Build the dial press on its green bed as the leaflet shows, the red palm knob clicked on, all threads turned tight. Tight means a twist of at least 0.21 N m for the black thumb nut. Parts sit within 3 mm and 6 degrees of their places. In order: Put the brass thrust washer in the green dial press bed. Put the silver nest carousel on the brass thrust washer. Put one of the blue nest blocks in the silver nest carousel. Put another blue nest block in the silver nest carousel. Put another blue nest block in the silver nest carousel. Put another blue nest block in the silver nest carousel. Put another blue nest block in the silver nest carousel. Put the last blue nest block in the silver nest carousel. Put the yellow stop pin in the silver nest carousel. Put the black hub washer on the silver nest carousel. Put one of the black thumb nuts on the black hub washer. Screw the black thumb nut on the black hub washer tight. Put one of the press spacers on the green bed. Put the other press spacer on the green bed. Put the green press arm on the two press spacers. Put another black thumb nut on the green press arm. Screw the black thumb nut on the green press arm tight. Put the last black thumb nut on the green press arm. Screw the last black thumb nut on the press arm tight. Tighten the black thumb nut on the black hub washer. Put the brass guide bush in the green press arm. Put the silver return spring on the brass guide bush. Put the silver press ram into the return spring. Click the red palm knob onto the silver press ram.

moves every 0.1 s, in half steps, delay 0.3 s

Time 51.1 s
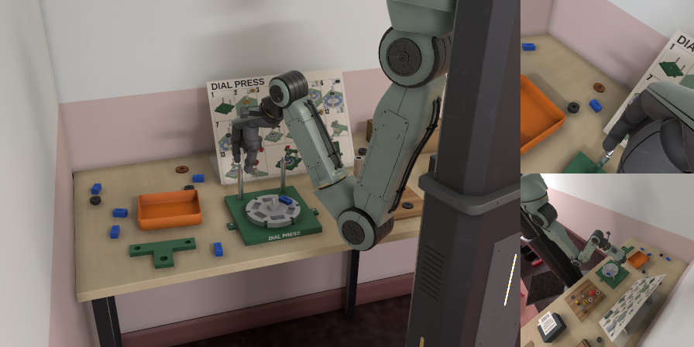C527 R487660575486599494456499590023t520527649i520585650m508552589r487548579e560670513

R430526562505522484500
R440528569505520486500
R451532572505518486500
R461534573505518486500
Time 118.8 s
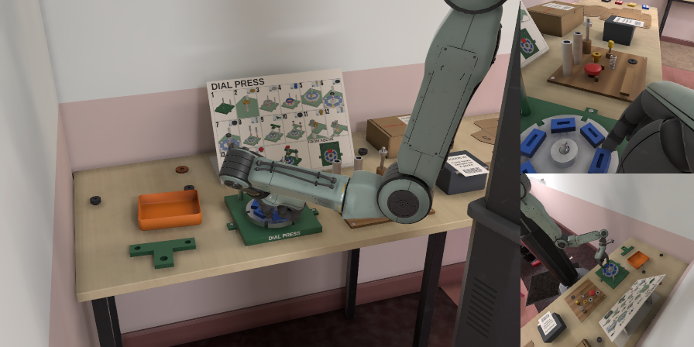C527 R512684551488589543597502522015t520534648i520581650m508554576r486552568e572633483

R502500498
hold
hold
hold
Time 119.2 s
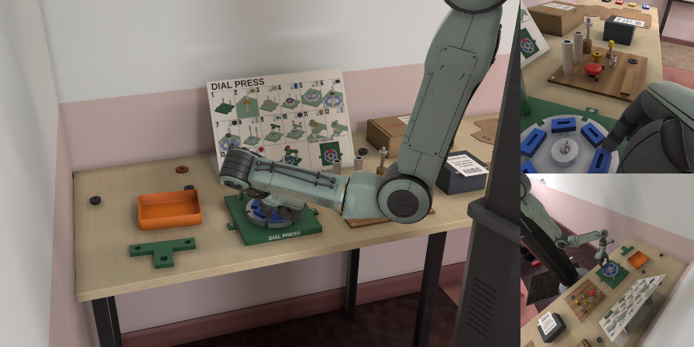C527 R512684551488589543597502523015t520534648i520581650m508554576r486552568e572633483

R502500498
hold
hold
hold
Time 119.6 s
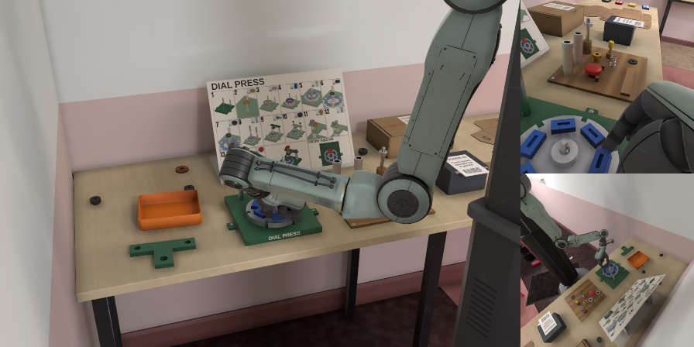C527 R512684552488589543597502523015t520534648i520581650m508554576r486552568e572633483

Rt500509498i501489498
Rt500503499i500497499
Rt500499500i500501500
hold
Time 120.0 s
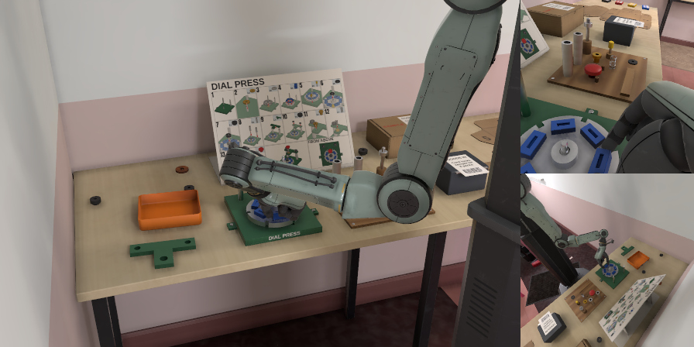C527 R512684552488589543597502522015t520534648i520581650m508554576r486552568e573633483

Ri500501500
Rt500499500i500501500
Rt500498500i500502500
Ri500502500
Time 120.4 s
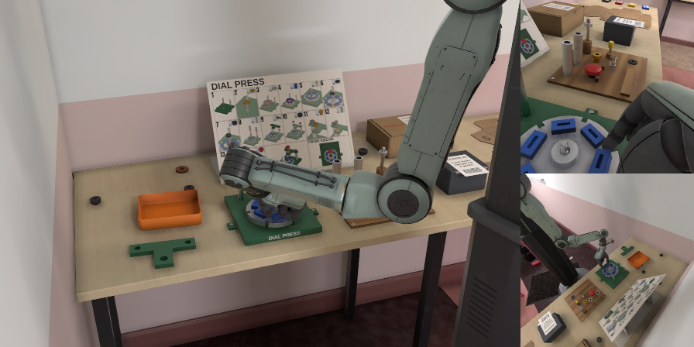C527 R512684552488589543597502522017t520532648i520583650m508554576r486552568e573633483

Rt500498500m500500501r500500501
Rt500497500i499500500m500499506r500498505
Ri500499500m500498509r500499506
Rm500498509r500499506
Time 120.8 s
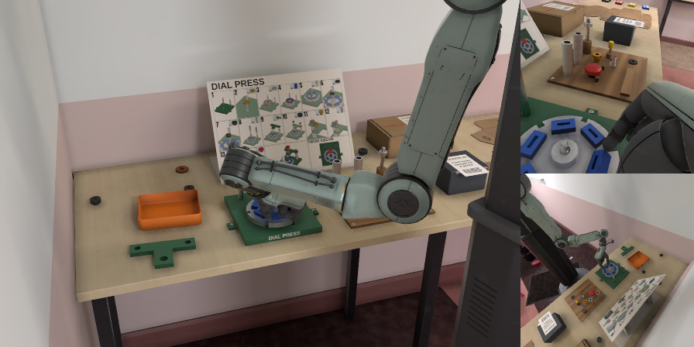C527 R512684552488589543597502522020t520530648i520585650m508554576r486552568e573633483

Rm500500503r501499506
Rt500497500i500502500m500500503r501498505
hold
Rm500500503
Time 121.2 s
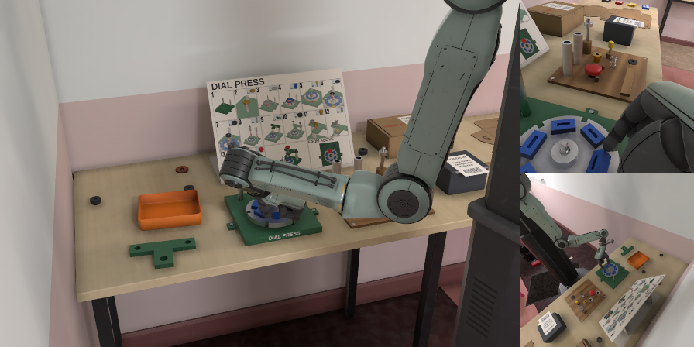C527 R512684552488589543597502522021t520528648i520585650m508551585r486550574e573633483

Rt500498500m500501502
Rm500501501
hold
hold
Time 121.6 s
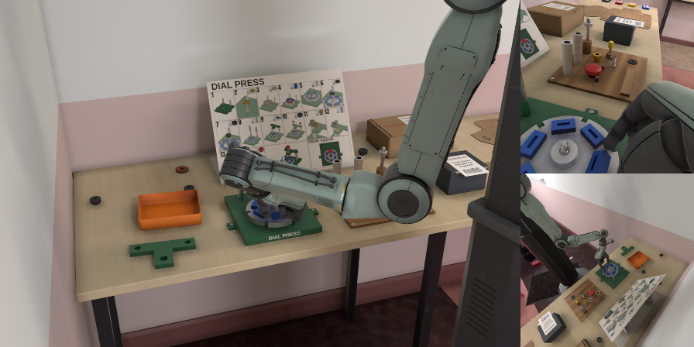C527 R512684552488589543597502522024t520526648i520587650m508552588r487548579e573633483

R500492496t500502500i500498500m500500502r500500501
R500482496500498500500t500504500i500496500m500500501
R500482498500486500500t501516497i502485497m500500498r500500498
R502486500500474500500t500501500i500498500m500500501r500500501
R504488502500468500500t500496501i499504501m500500501r500500501
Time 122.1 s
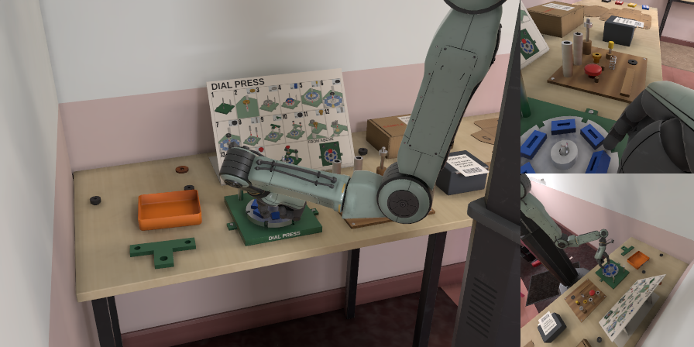C527 R512683551488589543597502522025t519525648i520587650m508552588r487548579e573633483

R503488506500464500500
R501490508502462500500
R501490510502462500500t500499500
R501490510500464498500
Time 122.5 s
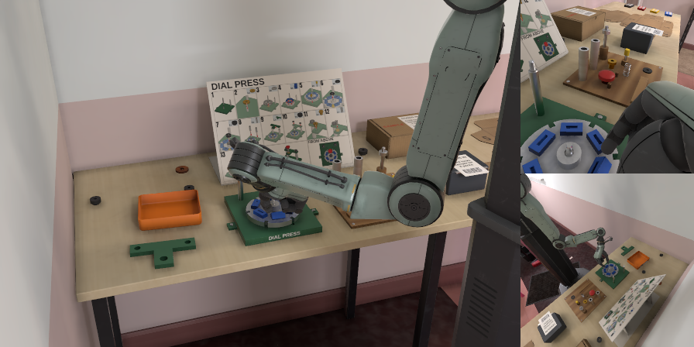C527 R511679552481590540592502539017t520530648i520582650m508552589r487548579e578634480

R501490508500464498500
R499490508502464500500
R499490508502464500500
R501490510500462500500
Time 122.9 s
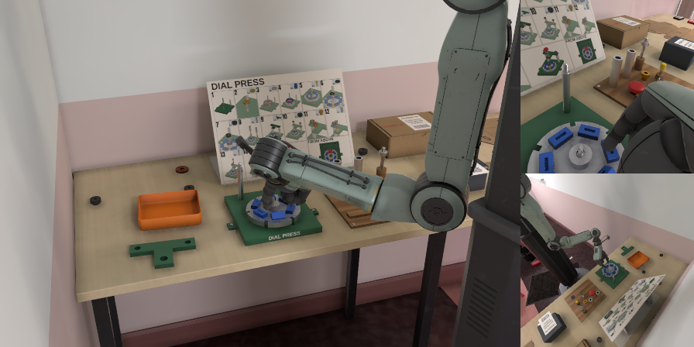C527 R511677554471590532577502564023t520527649i520585650m508552589r487548580e588635477

R501490510500462500500
R501490508502464500500
R499490508502464500500
R499490508500464500500
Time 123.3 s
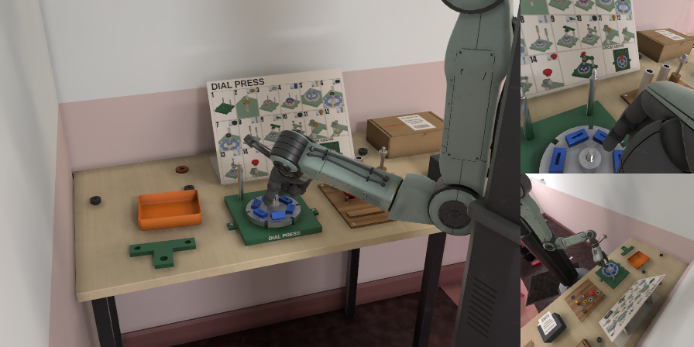C527 R510674557464591522555501583023t520527649i520585650m508552589r487548580e596634473

R499488510500464500500
R499490508502464500500
R499490508502464500500
R499488506500464500500
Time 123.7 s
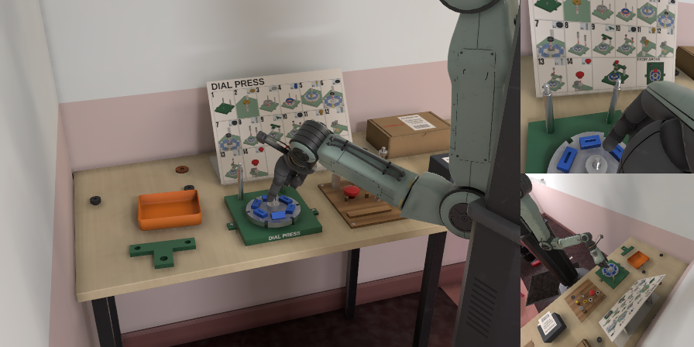C527 R510672559459591511530501596023t520527649i520585650m508552589r487548580e600634469

R499486506500464500500
R499486506502462498500
R500488504502462498500
R502490498500464500500
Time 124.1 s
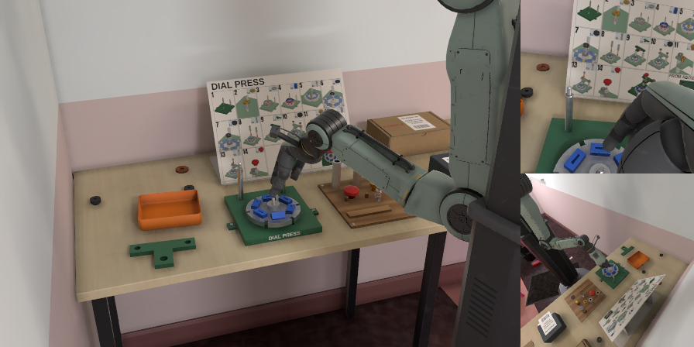C527 R509669560458591499502501600023t520527649i520585650m508552589r487548580e599634467

R503490494500464500500
R503492490502462498500
R505498488502462498500
R505504486500462500500
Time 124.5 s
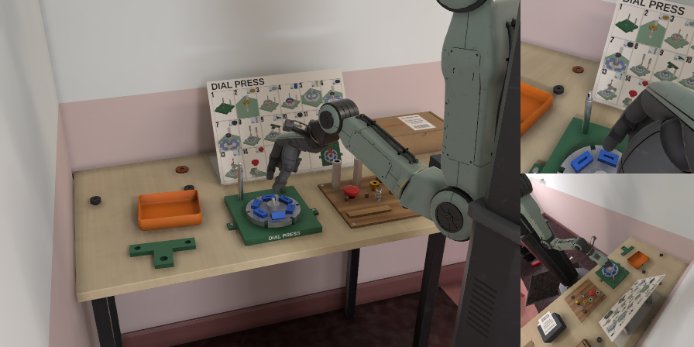C527 R509666561460591488473501596023t520527649i520586650m508552589r487548580e596634468

R503506488500462500500
R503510488500464498500
R503512490500464498500
R503514490500462500500
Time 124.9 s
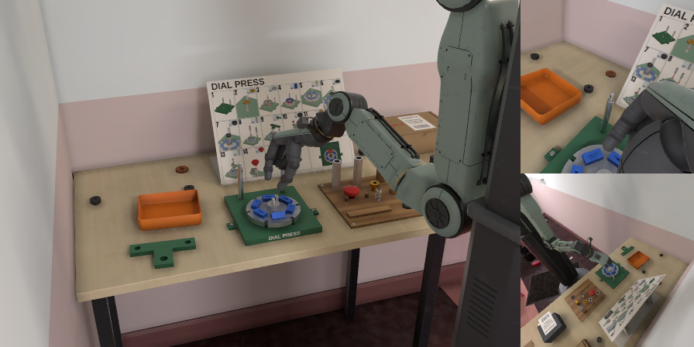C527 R510665559466591478446500584023t520527649i520585650m508552589r487548580e592634471

R503514492500464500500
R501514492500464500500
R501514494502462500500
R501516494502462498500
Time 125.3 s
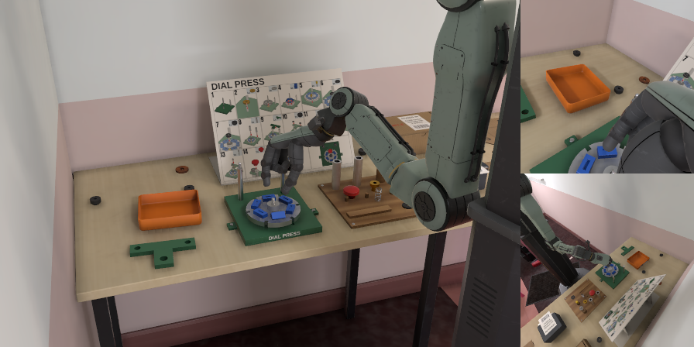C527 R511667556474592470424500565023t520527649i520586650m508552589r487548580e589635477

R500516496500464498500
R500514496500464500500
R500514496500464500500
R498516496502464500500
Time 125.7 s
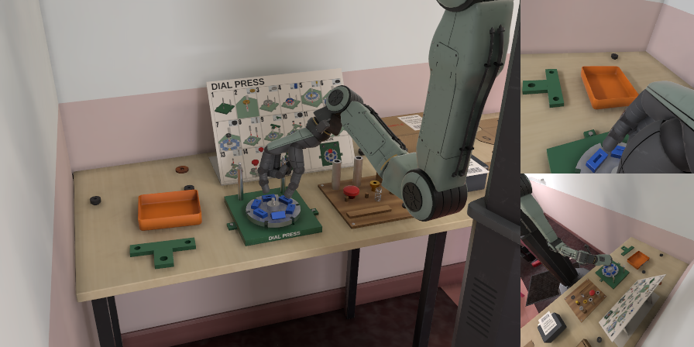C527 R511670555484592465409500541023t520527649i520585650m508552589r487548580e586634485

R498516496502464500500
R498516496500464500500
R498514498500462500500
R500514498502462500500
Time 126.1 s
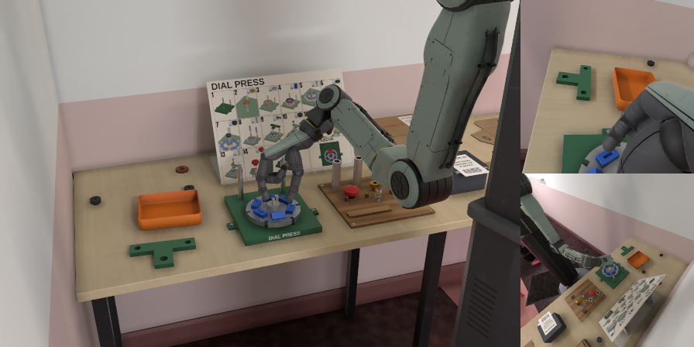C527 R511673555495593462401500514023t520527649i520586650m508552589r487548580e582633495

R500514498502468500500
R500508496500480500500
hold
hold
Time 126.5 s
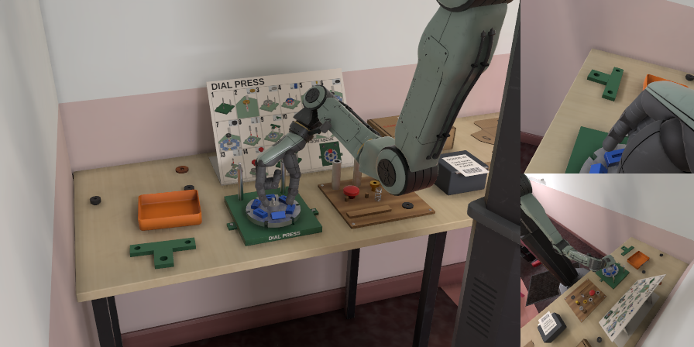C527 R511677554506593463401500484023t520527649i520586650m508552589r487548580e577630504

hold
R500518498500502500500
R500534500
R500536498
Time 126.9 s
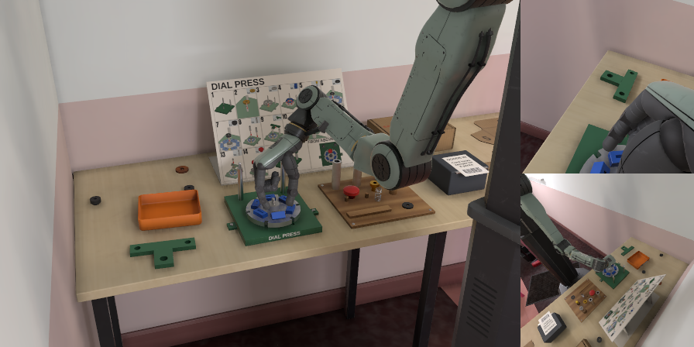C527 R511678554509593464403500475023t520527649i520586650m508552589r487548580e575629506

R502526498
R502514498
hold
Rt498499500i499501499
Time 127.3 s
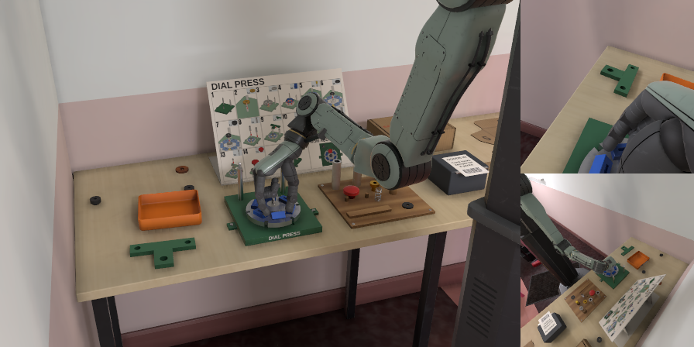C527 R511683554509593463403500476023t520527649i520586650m508552589r487548580e575629506

hold
Rt498501500i500497500
Rt498504500
hold
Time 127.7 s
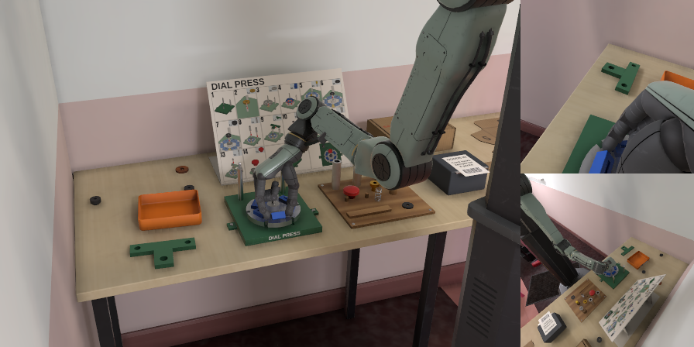C527 R511684554509593463403500476022t521528648i520585650m508552589r487548580e575629506

Rt498504500i500495500
Rt498504500i500495500
Rt498499500i500494500
Rt499506499i501494499m500500499r500500499
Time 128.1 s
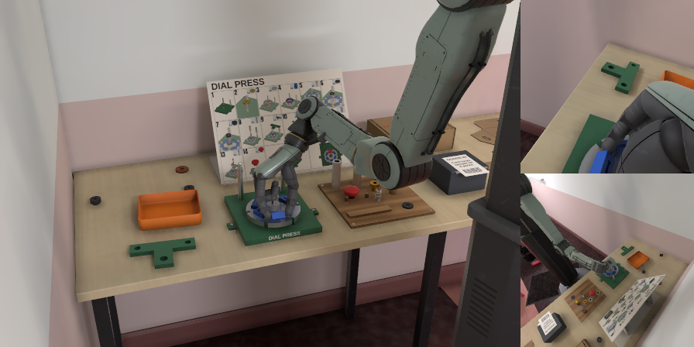C527 R511685554509593464403500476018t521530649i520583650m508552589r487548580e575629506

Rt500513497i502488497m500500496r500500496
R502502498t501520495i503483495
R502492498t500519495i502484495m500500496r500500496
R500478496502500500500t500520495i502482495m500500496r500500497
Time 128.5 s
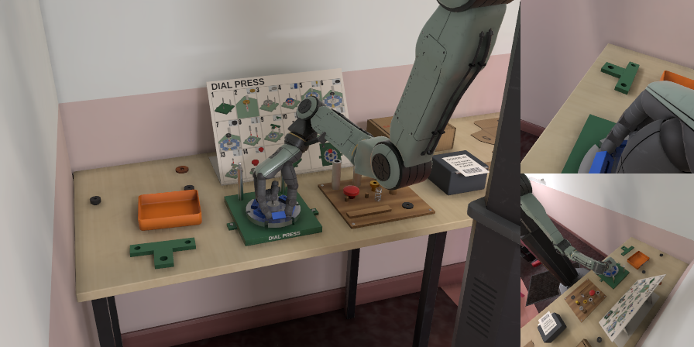C527 R511684554509593464403500476017t521530649i520580651m508552589r487548580e575629506

R501472494512500503500t500514497i501487497m500500496r500500497
R503472492522500506500t501509498i501492498m500500496r500500497
R505474490528500506500m500500496r500501497
R503474492532500507500t501510498i501490497m500500496r500501497
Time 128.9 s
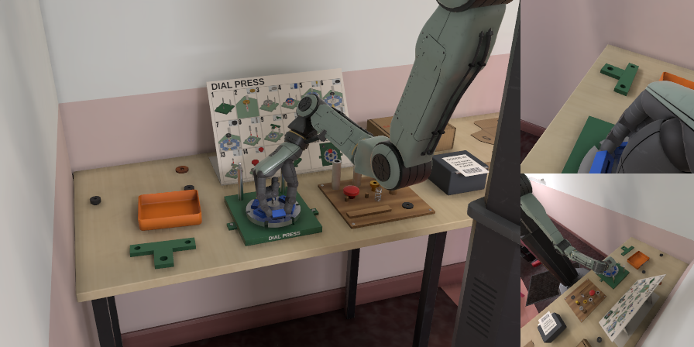C527 R511682554509593464403500476015t520532649i520579650m508552584r487548575e575629506

R503474490533500509500t501512498i502488497m500500497r500501497
R503476490531500509500t501514497i502486497m500501497r500501497
R503486486531500509500t501516496i502485496
R505496484531500509500t502514497i502487497m500501498r500502498
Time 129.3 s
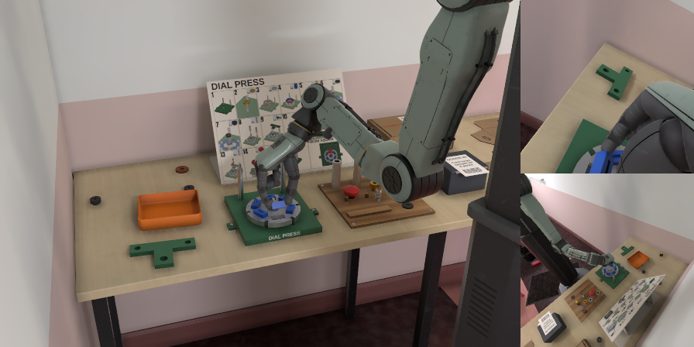C527 R511676554504599484403500476015t520532649i520580650m508552579r487549571e579632496

R505510484531500509500t502515496i503485496
R505522486531500509500t501510498i501490498
R505526488529498509500t501511497i501488497
R503524490528498506500t501509498i501490498
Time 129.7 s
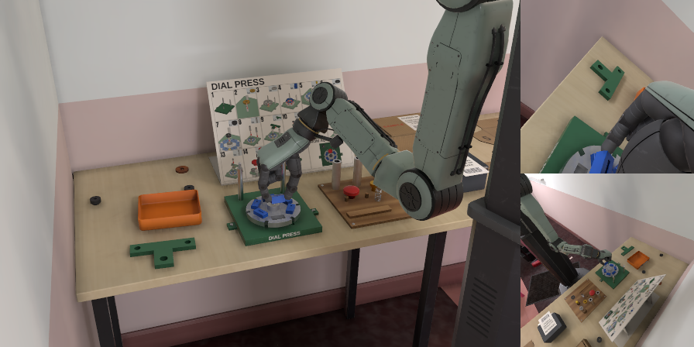C527 R511672553498600509403500477015t520532649i520580650m508553576r487551568e585634484

R503516492516500503500
R502506496506500503500i501491497
hold
Ri501491498
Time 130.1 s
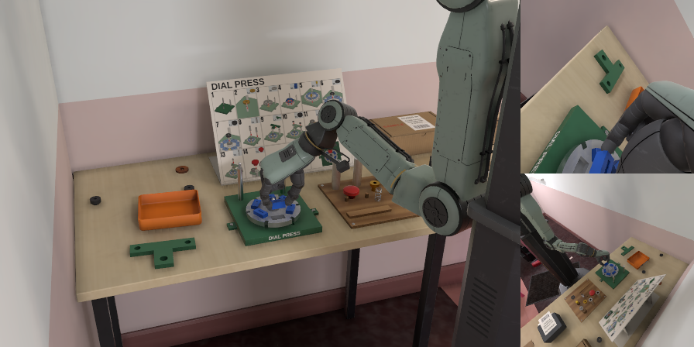C527 R512677552493595531403500476016t521532649i520580650m508554575r487552567e593634471

hold
R503514494506504501500
R503528494512506499500
R501530494i502489497
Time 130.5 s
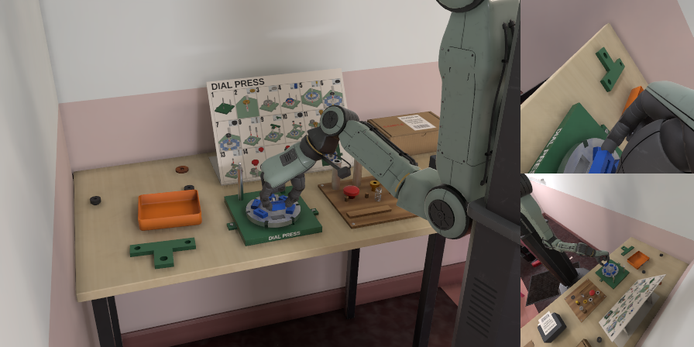C527 R512678552492594534403500476016t521532649i520580650m508554575r487552567e594634470

R500522496
R502516498i501491498
R502510498
R500506496
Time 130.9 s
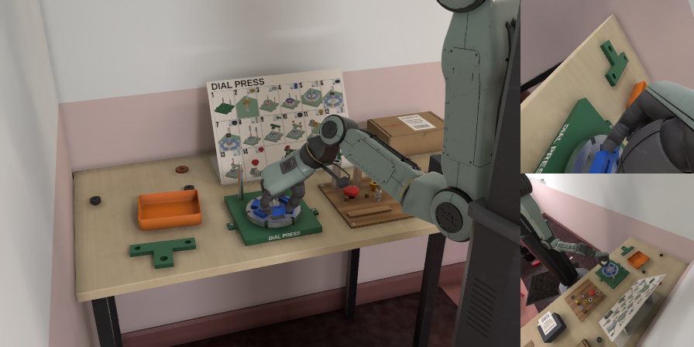C527 R512682551493592539402502478016t521532649i520580650m508554575r487552567e596634467

R500506496
R502506498
R502506498
hold
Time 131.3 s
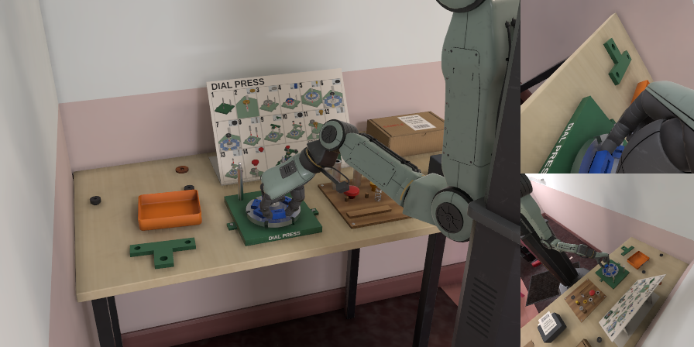C527 R512684551493592539402502478016t521532649i520580650m508554575r487552567e596634467

Rt501510498i502490498
Rt501512497i502488497
Rt501514497i502486497
Rt501511498i502489498
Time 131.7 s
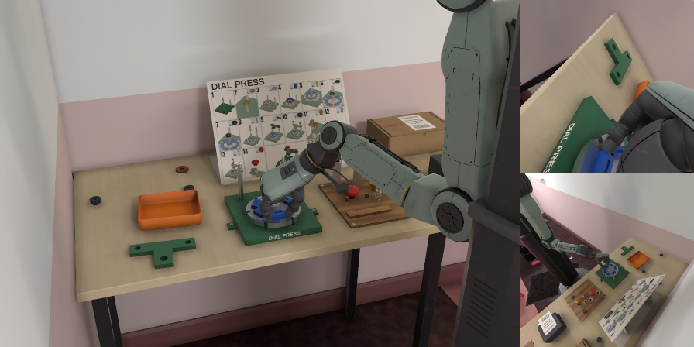C527 R512684551493592539402501478016t521532649i520580650m508554575r487552567e596634467

Rt500503499i500496499
Rt500499500i500501500
Rt500499500
Rt500499500i500501500
Ri500501500
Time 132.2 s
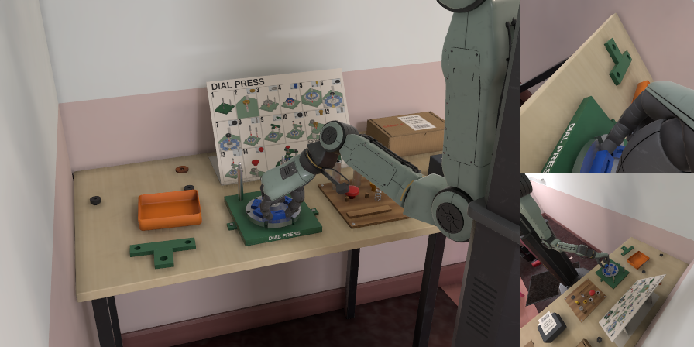C527 R512685551493592539402501478016t521532649i520580650m508554575r487552567e596634467

Rt501497500i500504500
Rt500495500i499506500m500499504r500498504
Rt499497500i499507500m500499507r500497507
Rm500500507r500497508
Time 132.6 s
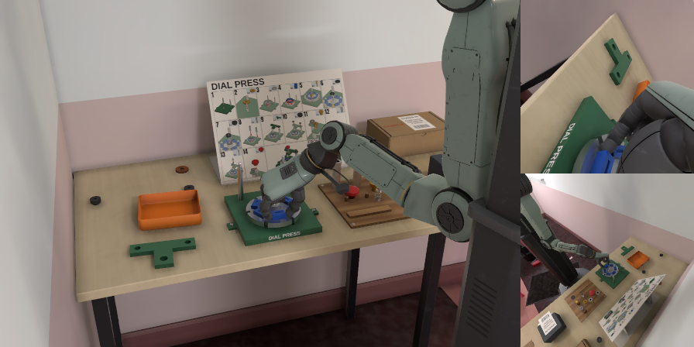C527 R512685551493592539402501478019t521530649i520581650m508554575r487552567e596634467

R500504498m500500507r500499507
Rt499500500m499500507r500500505
Rm500500503r500500504
Rt499500500m500500503
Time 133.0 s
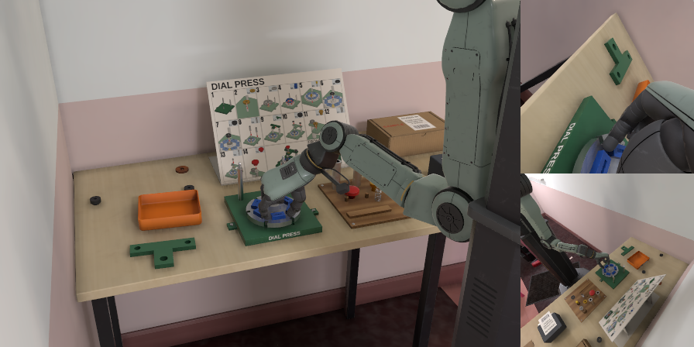C527 R512685551493592539402501478024t520527649i519586650m508553581r487549574e596634467

Rm500500502
R500500498i500500499
R500490498m500500502
R502478500500502500500i500499500
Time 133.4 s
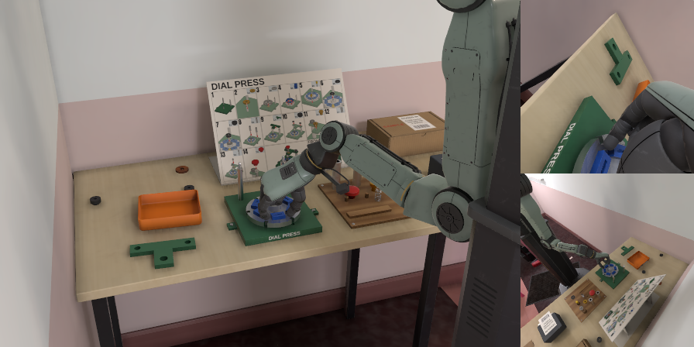C527 R512685551493592538402501478024t520527649i519588650m508552587r487548579e596634467

R512468505498510500500i500498501
R523462510496518500500
R542464522492526499500
R557470531490532499500
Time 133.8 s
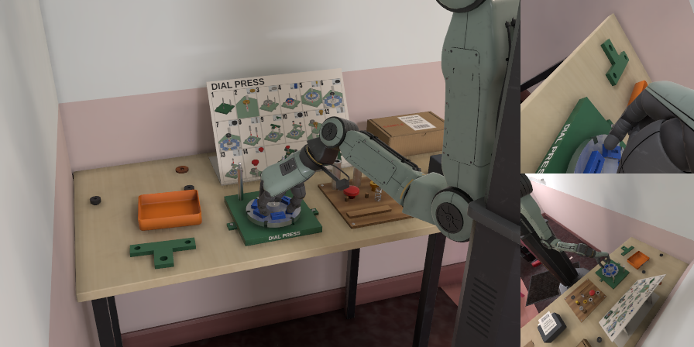C527 R512681552494592538402501480024t519527649i519588650m508552590r487548579e596634467

R565476536490534499500
R569482538490534499500
R571484538492534501500
R573486539492534501500
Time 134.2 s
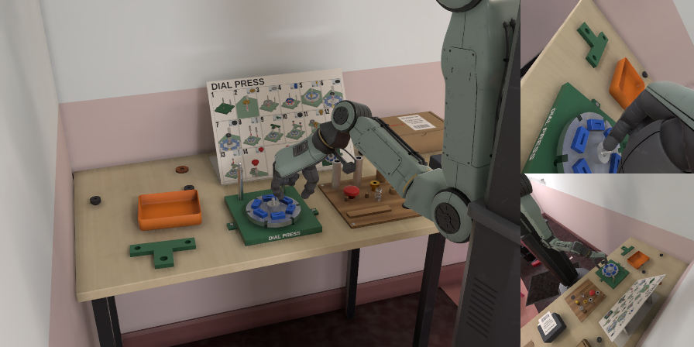C527 R522673557501594533400501501023t519527649i519586650m508552590r487548579e596634465

R573490539490534501500
R573492541490534501500
R573492541492534501500
R575492541494534503500
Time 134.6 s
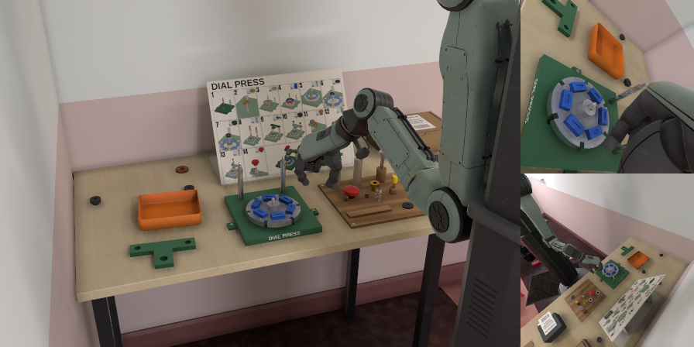C527 R538669565507597524404500527023t519527649i519586650m508552590r487548579e593634465

R575494539492534503500
R575496541492534503500
R575498541494534503500
R575498541493534505500
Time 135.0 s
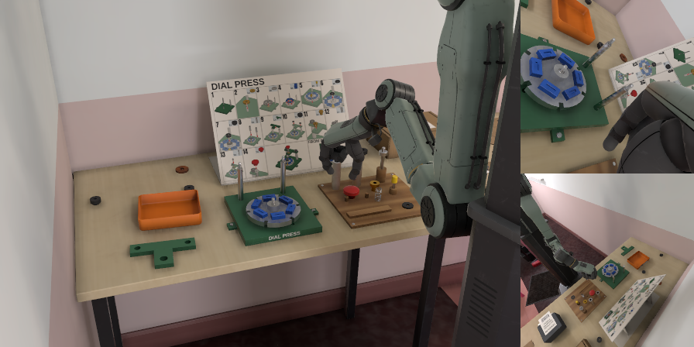C527 R554667574509598515414500551023t519527649i519586650m508552590r487548579e591634468

R575498541493534505500
R575500539493534505500
R575502539495534506500
R571504536495532506500
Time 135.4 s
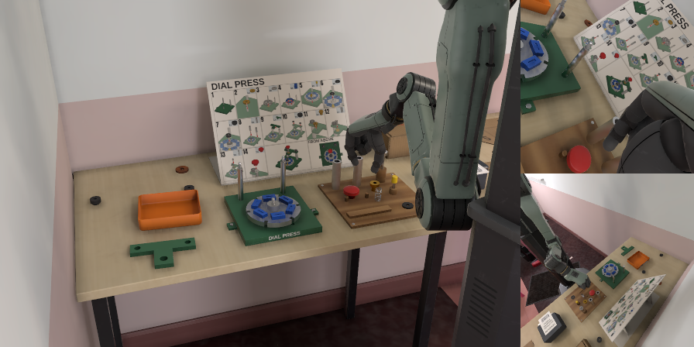C527 R570666583507600507430500571023t519527649i519586650m508552590r487548579e589635474

R562506530495526506500
R550510523498522504500
R533512515500516502500
R519510508500510502500
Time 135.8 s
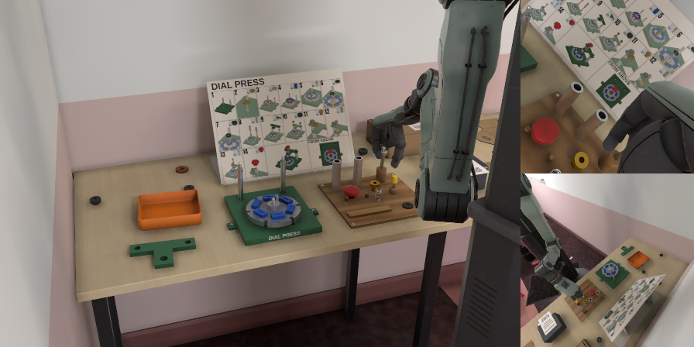C527 R586667591502600501450500587023t519527649i519586650m508552590r487548579e590635481

R510508503
hold
hold
hold
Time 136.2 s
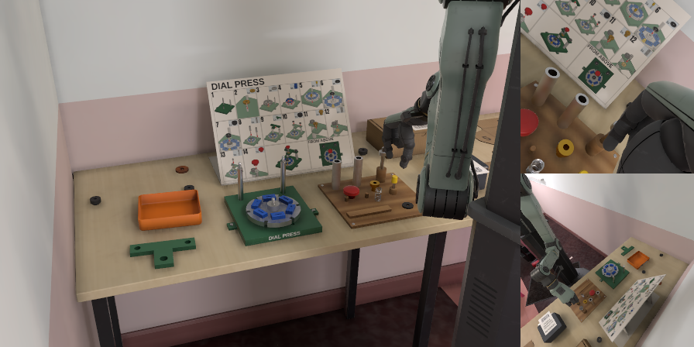C527 R592669594500600500459500591023t519527649i519586650m508552590r487548579e591634484

R502518498t500502500i500497500
R502538498t500505500i501494500
R502550498i501494500
R502552498t500505500
R502544496t501508498i501490498m500500499r500500499
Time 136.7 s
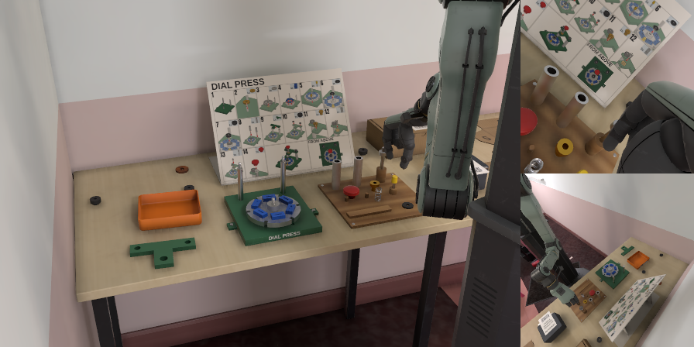C527 R592670594500600500459500591023t519527649i520586650m508552590r487548579e591634484

R502530496t500501500i500499500m499500500r500500501
R502516496
Rr500500501
R502502498500502500500t500499500
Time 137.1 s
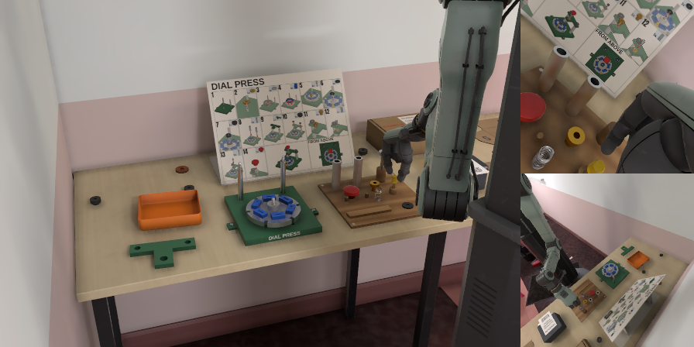C527 R592681594500600500459500591012t520534648i521578650m508552590r487548579e591634482

hold
hold
Rt500502500i500498500
Rt500505500i500495500
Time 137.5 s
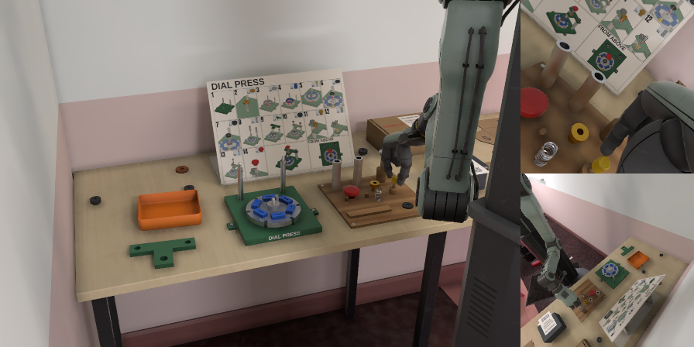C527 R592683594500600500460500592013t520533649i521578650m507552590r487548580e591635482

Ri500494500
Rt500504500i501494500
Rt500503500i501494500
Rt500503500i501494500
Rt500499500i500498499
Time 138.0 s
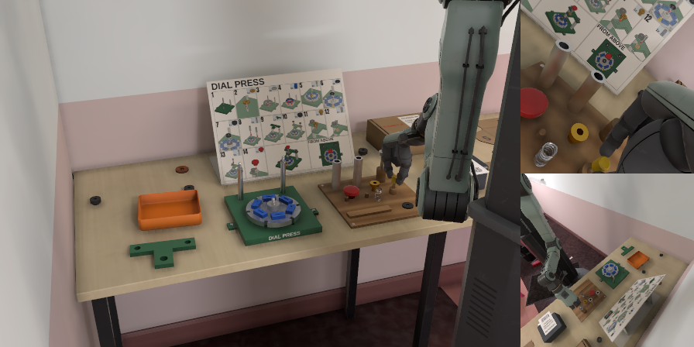C527 R592683594500600500460500592007t520537648i521574650m507552590r487548580e591635482

Rt500505498i501494497m501500499r500500498
Rt501512497i502489496m501500496r500500496
Rt501516495i502486495
R502498498t502515496m500500496r500500496
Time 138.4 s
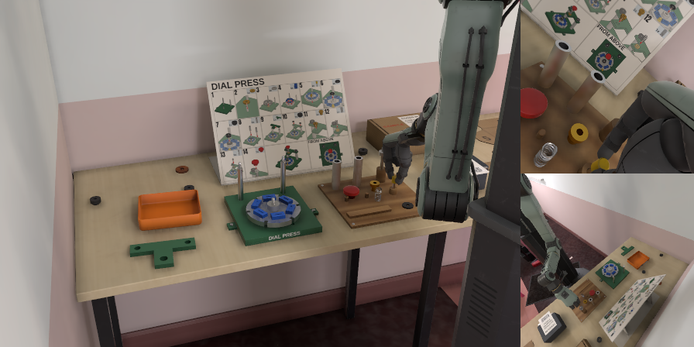C527 R592683594500600500460500592004t520538649i522570651m507552590r487548580e591635482

R502488498i502486495m500500496r500500497
R500474496m500500496r500500497
R497462494500506500500m500500496r500500497
R489456491500512500500m500500496r500501497
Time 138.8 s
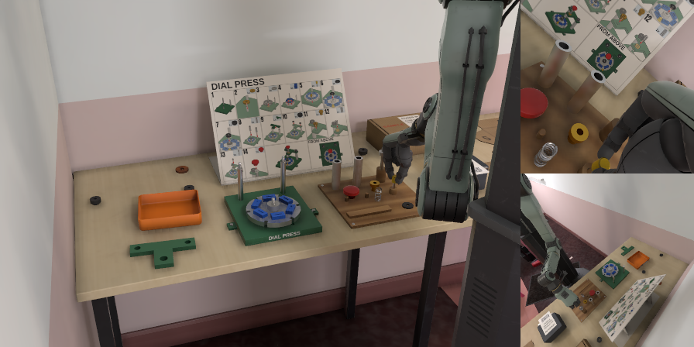C527 R592683594500600500460500592002t519540648i522569650m508552586r487548576e591635482

R470460479500518500500
R451468466500524500500m500500496r500501497
R438476456500528500500
R430482454500530500500
